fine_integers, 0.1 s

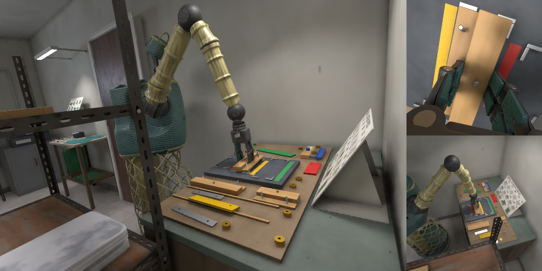R 583 -418 72, 11 -1 -99, -88 47 -10, 45. Camera 563 -1425 404, -17 97 -19, 98 15 -12
58311,-41782,7185,-15663,26171,-997,4461

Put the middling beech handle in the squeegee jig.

58253,-41829,7038,-15757,26288,-1170,3475
